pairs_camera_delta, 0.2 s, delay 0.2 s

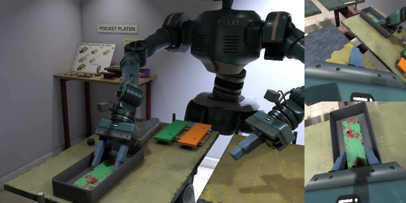R -123 170 776, -28 89 -36, -90 -12 41, 56. L 198 123 688, -81 59 -4, -24 -26 94, 0. Base. Camera 1271, 1 -96 -26

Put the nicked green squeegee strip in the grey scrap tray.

R: position x=+1 y=+5 z=+2 rotation rx=+0.7 ry=+0.0 rz=+0.0 grip=+12 | L: position x=+0 y=+1 z=+0 rotation rx=+0.1 ry=+0.0 rz=+0.0 | base forward=+0 left=+0 turn_left=+0.0
